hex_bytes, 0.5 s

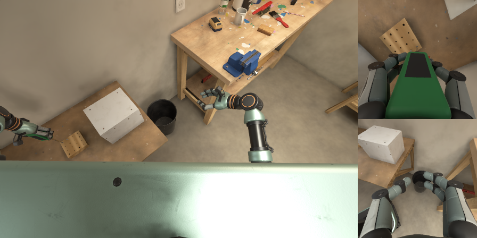R 114 619 400, -70 56 45, 50 -8 86, 26, tips 0 -22 146, 12 21 147, -12 22 147. L -694 730 245, -1 100 1, -99 -1 -12, 35, tips 0 26 145, 12 -26 146, -12 -26 146. Base. Camera 897, 0 91 42, 100 0 0

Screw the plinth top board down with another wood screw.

800800800800800800C9B8008008008008008008008008008027FE7F4803804787D75800800800800800800800800800800800800
